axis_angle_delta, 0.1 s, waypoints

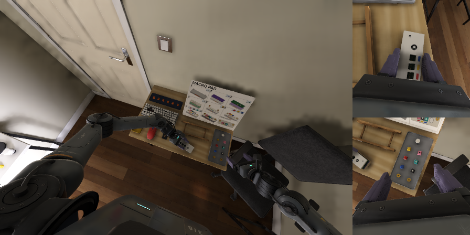R 361 -299 187, 51 30 -81, 51 -86 0, 94. L 351 5 46, -17 -69 -71, -97 25 0, 49. Base. Camera 213 19 902, 34 12 -93, 34 -94 0

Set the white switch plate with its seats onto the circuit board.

right position: 0.0 0.0 0.0; rotation: -0.13 0.63 0.77 0.6
left position: 0.0 0.0 -0.5; rotation: 0.88 -0.08 0.46 0.8; gripper: 3.9
base: 0.0 0.0 0.0
